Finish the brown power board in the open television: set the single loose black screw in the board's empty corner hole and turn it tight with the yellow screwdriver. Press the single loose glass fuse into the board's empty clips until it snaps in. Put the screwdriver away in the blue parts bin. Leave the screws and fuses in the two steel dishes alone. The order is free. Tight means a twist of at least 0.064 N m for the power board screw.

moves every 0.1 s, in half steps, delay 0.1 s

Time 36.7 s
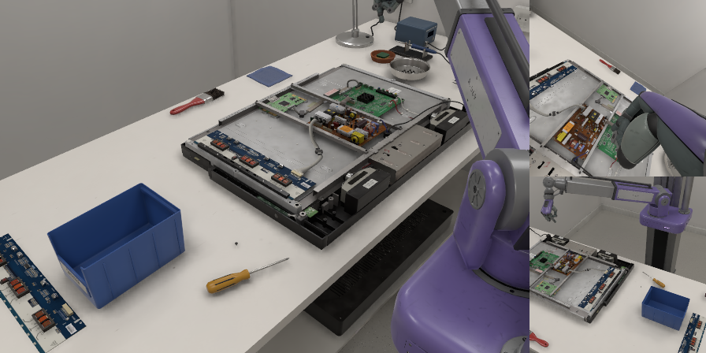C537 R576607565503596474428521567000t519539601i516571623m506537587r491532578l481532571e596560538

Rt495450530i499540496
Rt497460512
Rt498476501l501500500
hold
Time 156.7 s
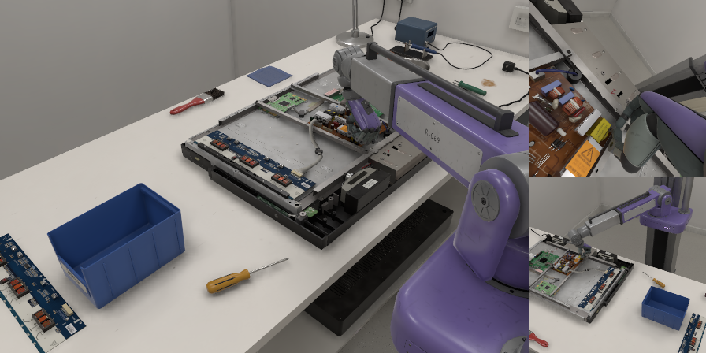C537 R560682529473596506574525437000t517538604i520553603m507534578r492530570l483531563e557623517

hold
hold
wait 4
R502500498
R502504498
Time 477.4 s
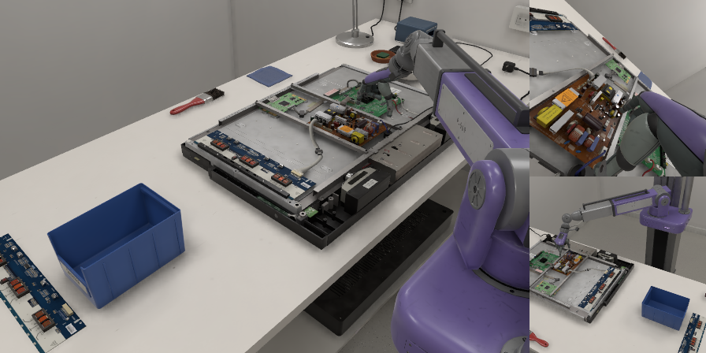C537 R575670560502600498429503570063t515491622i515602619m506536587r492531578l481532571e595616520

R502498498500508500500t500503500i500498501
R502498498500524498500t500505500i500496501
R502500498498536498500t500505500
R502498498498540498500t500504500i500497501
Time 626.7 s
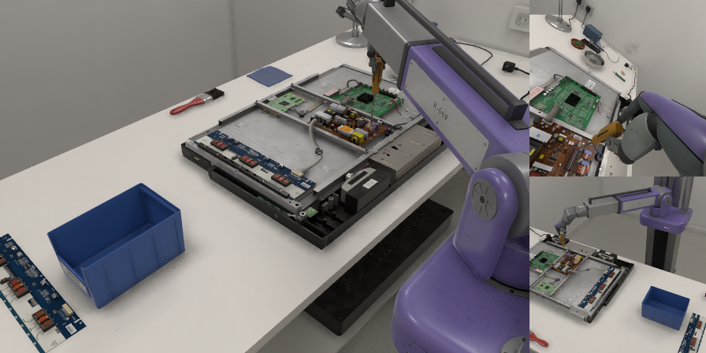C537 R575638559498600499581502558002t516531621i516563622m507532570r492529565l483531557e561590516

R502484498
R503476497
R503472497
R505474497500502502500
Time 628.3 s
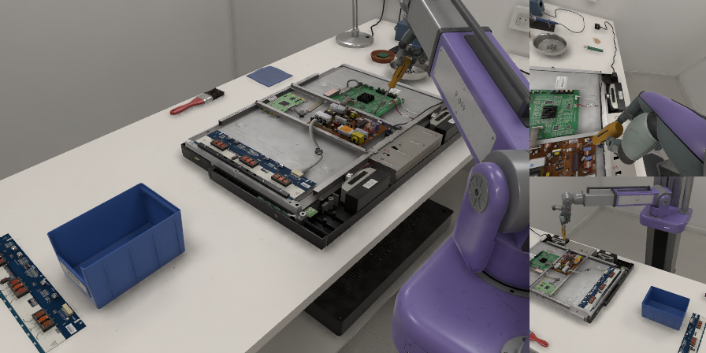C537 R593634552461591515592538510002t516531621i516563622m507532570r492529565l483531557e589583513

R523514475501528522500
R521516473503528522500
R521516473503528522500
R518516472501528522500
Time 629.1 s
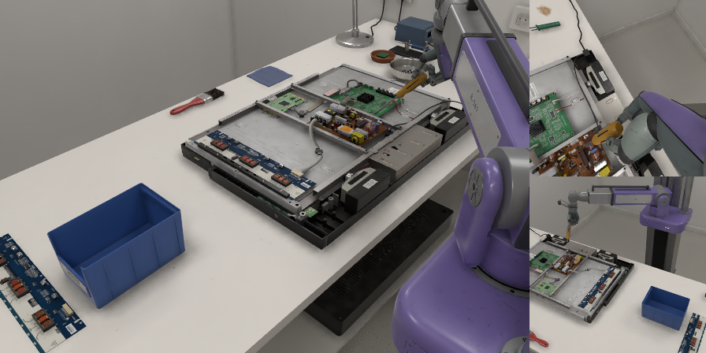C537 R600642542444574538570567475002t516531621i516563622m507532570r492529565l483531557e605590501

R505522468502528520500
R504522469501528522500
R502524469501528522500
R500524471502526520500
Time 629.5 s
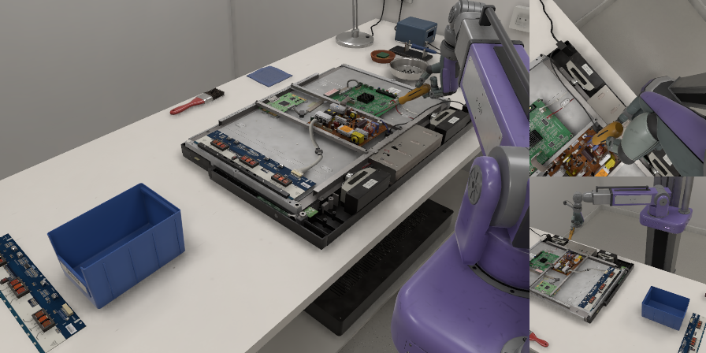C537 R601647535443563553549578461002t516531621i516563622m507532570r492529565l483531557e610596492

R498524482501516512500
R498524492
R500524498
R500522498500500500500
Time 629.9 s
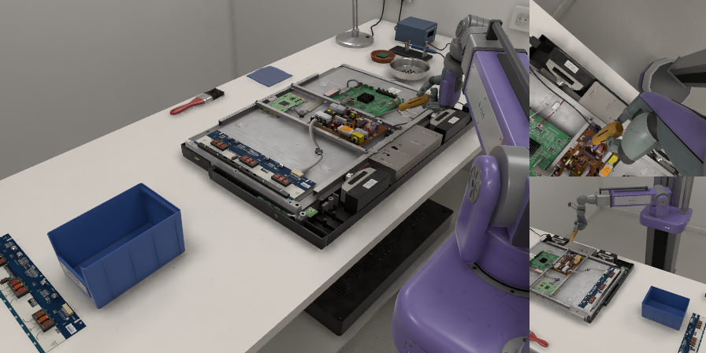C537 R601652533443559557542581458002t516531621i516563622m507532570r492529565l483531557e611601489

R500516500
R500508500
hold
R500500498
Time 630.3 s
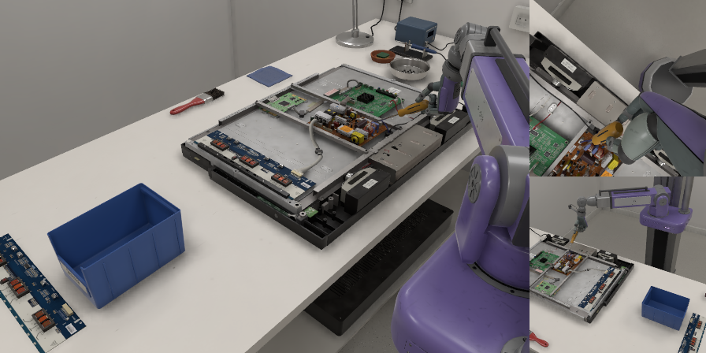C537 R601655533443559557542581458002t516531621i516563622m507532570r492529565l483531557e611603489

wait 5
R498498500
hold
hold
R500500498
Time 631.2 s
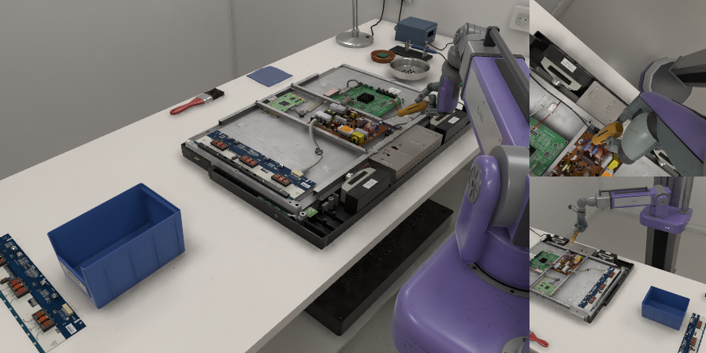C537 R601655533443559557542581458002t516531621i516563622m507532570r492529565l483531557e611603489

Rt504530486
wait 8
R498500500
R498502500
R498502500
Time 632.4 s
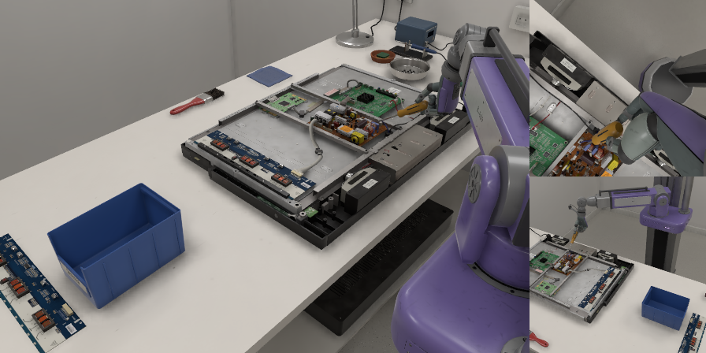C537 R601656533443559557542581458002t516531621i516563622m507532570r492529565l483531557e610604489

R500502500
R500502500
R498502500
R498502500
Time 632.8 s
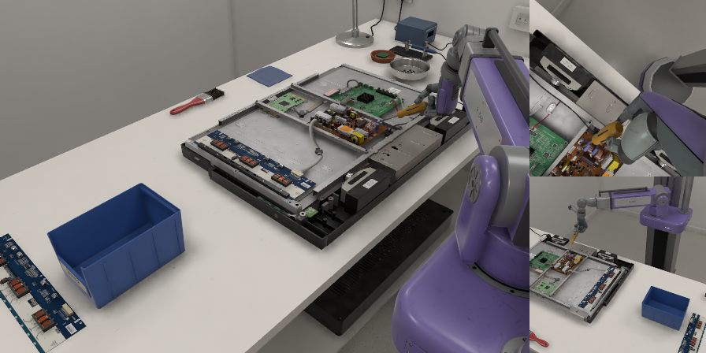C537 R601657534443559557542581458002t516531621i516563622m507532570r492529565l483531557e610604489

hold
hold
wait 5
R498500498
hold
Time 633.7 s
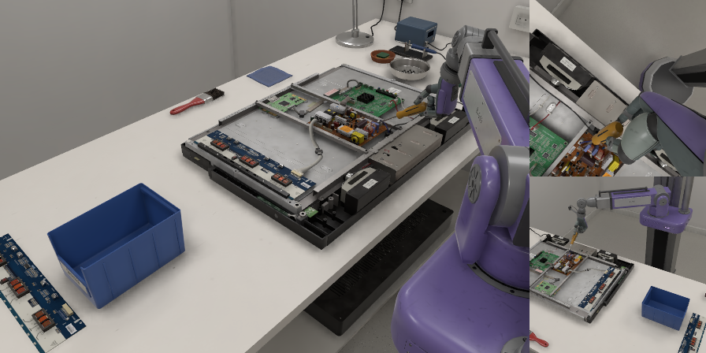C537 R600657534443559557542581458002t516531621i516563622m507532570r492529565l483531557e610605489

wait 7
R498498500
hold
hold
R500498500
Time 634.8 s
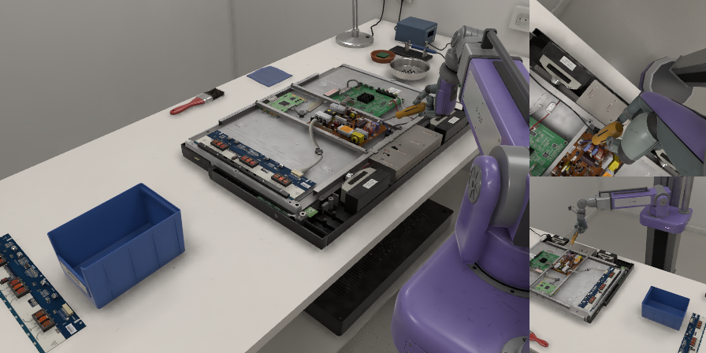C537 R600657534443559557542581458002t516531621i516563622m507532570r492529565l483531557e610605489

hold
hold
hold
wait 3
R500498500
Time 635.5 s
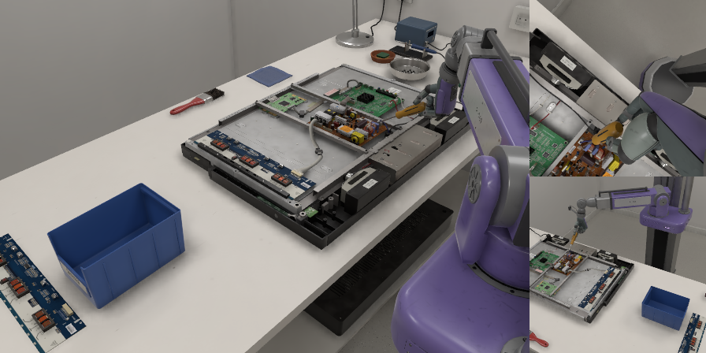C537 R600657534443559557542581458002t516531621i516563622m507532570r492529565l483531557e610605490

R498498500
hold
R498500500
hold
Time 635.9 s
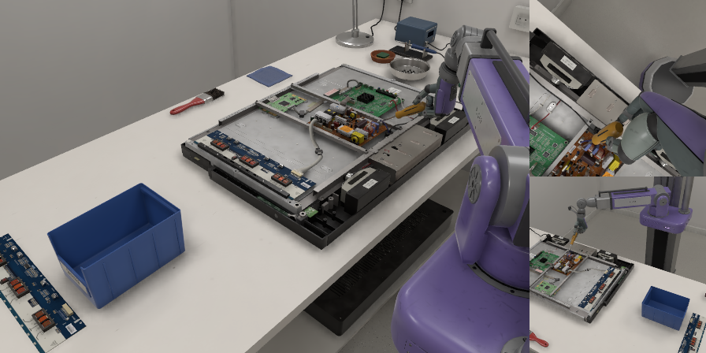C537 R600657534443559557542581458002t516531621i516563622m507532570r492529565l483531557e610605490

R500498500
hold
hold
hold
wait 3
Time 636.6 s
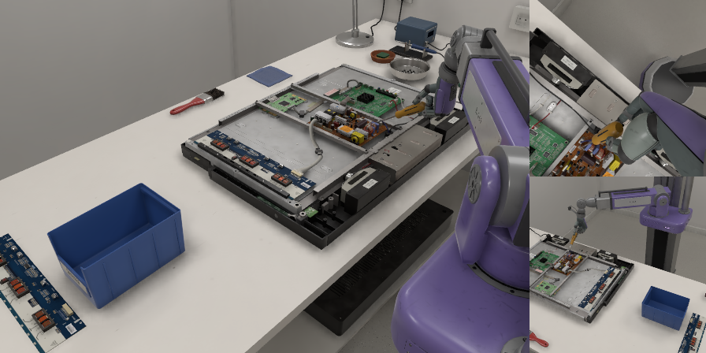C537 R600657534443559557542581458002t516531621i516563622m507532570r492529565l483531557e610605490

hold
hold
hold
hold
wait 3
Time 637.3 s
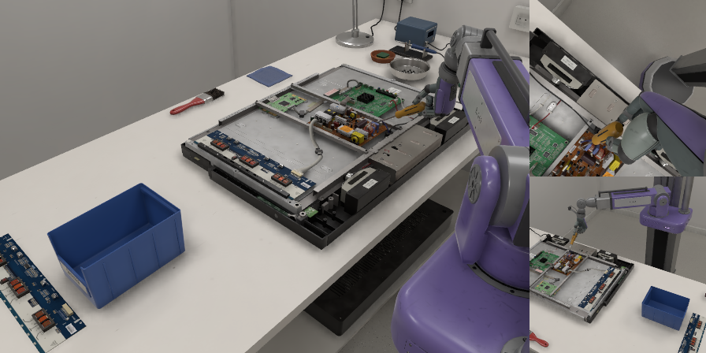C537 R600657534443559557542581458002t516531621i516563622m507532570r492529565l483531557e610605490

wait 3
R502498498
hold
R502498498
hold
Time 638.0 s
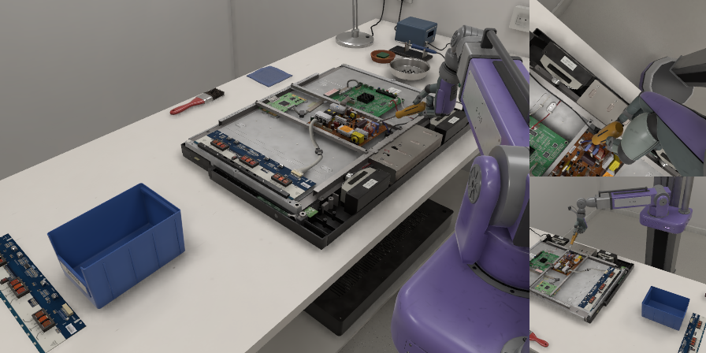C537 R600657534443559557542581458002t516531621i516563622m507532570r492529565l483531557e610604490

hold
R500500498
hold
hold
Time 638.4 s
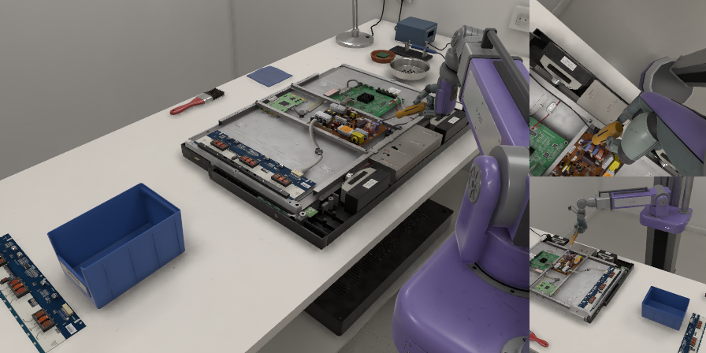C537 R600657534443559557542581458002t516531621i516563622m507532570r492529565l483531557e610605490

hold
hold
hold
hold
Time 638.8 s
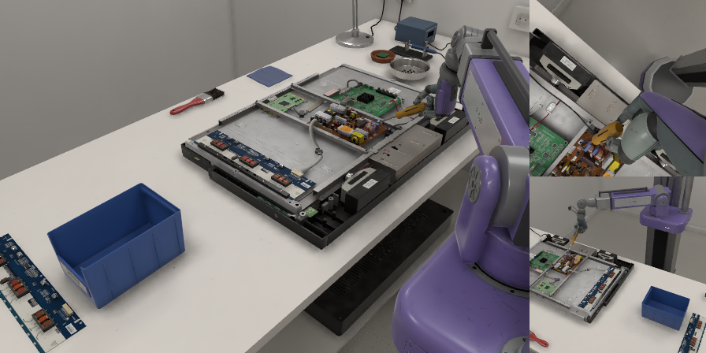C537 R600657534443559557542581458002t516531621i516563622m507532570r492529565l483531557e610605490

hold
R498498500
hold
R498498500
hold
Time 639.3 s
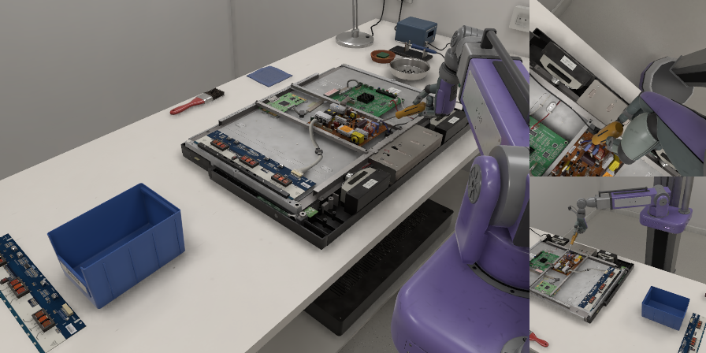C537 R600657534443559557542581458002t516531621i516563622m507532570r492529565l483531557e610605490

R498498500
hold
R500498500
hold
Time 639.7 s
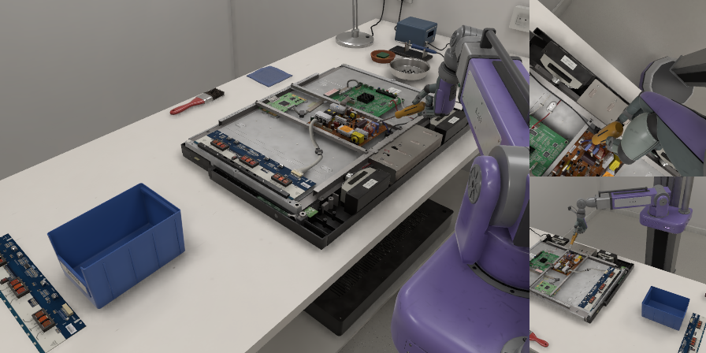C537 R600657534443559557542581458002t516531621i516563622m507532570r492529565l483531557e610605490

hold
hold
hold
hold
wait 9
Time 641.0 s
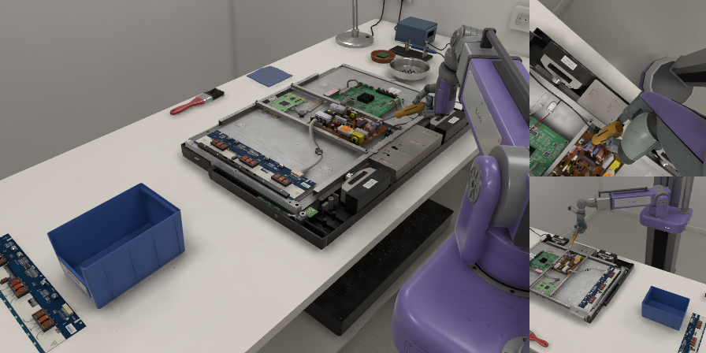C537 R600657534443559557542581458002t516531621i516563622m507532570r492529565l483531557e610605490

hold
hold
R498498500
hold
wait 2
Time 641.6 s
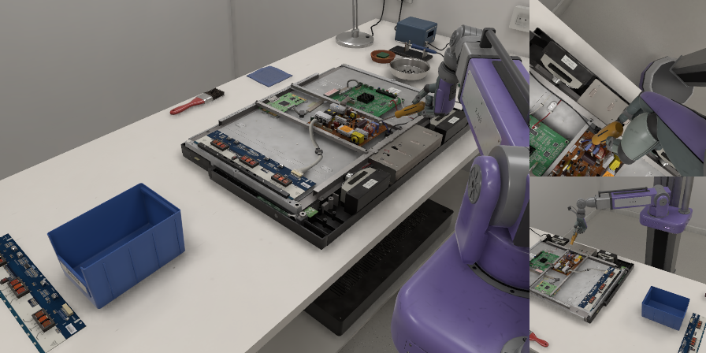C537 R599657535443559557542581458002t516531621i516563622m507532570r492529565l483531557e610604490

hold
hold
hold
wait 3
R500498500
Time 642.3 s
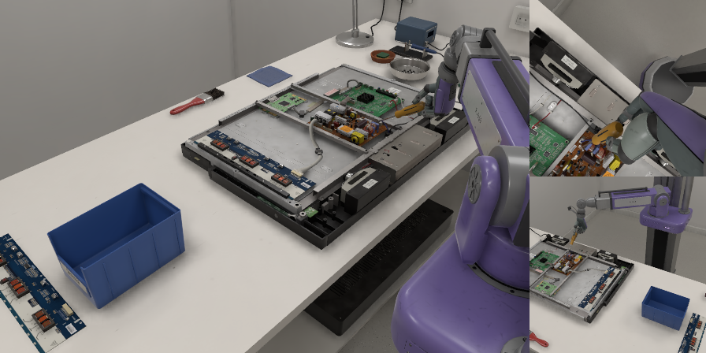C537 R600657535443559557542581458002t516531621i516563622m507532570r492529565l483531557e610604490

hold
hold
hold
hold
